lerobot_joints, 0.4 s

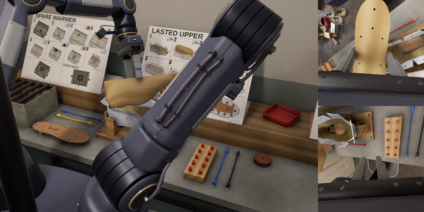R joints 27 24 24 90 -4 68 -4, 474 -240 228, 0 43 -90, 1 -90 -43, 22. L joints -22 43 -3 67 11 89 -18, 478 2 274, -35 -35 -87, 53 69 -50, 67. Torso joints 525. Base. Camera -352 -447 689, 80 35 -49, 40 -91 1
{"right_j1.pos": 27.3, "right_j2.pos": 24.1, "right_j3.pos": 23.6, "right_j4.pos": 90.0, "right_j5.pos": -4.3, "right_j6.pos": 68.3, "right_j7.pos": -4.4, "right_grip.pos": 20, "left_j1.pos": -21.6, "left_j2.pos": 43.3, "left_j3.pos": -3.2, "left_j4.pos": 66.6, "left_j5.pos": 10.6, "left_j6.pos": 89.3, "left_j7.pos": -18.1, "left_grip.pos": 61, "t1.pos": 524.6, "forward.pos": 0.0, "left.pos": 0.0, "turn_left.pos": 0.0}

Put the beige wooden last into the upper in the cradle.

{"right_j1.pos": 16.9, "right_j2.pos": 25.2, "right_j3.pos": 17.7, "right_j4.pos": 90.1, "right_j5.pos": -22.0, "right_j6.pos": 66.8, "right_j7.pos": 7.6, "right_grip.pos": 20, "left_j1.pos": -26.3, "left_j2.pos": 46.1, "left_j3.pos": -5.6, "left_j4.pos": 61.5, "left_j5.pos": 1.4, "left_j6.pos": 92.6, "left_j7.pos": -27.3, "left_grip.pos": 52, "t1.pos": 523.6, "forward.pos": 0.0, "left.pos": 0.1, "turn_left.pos": 0.0}
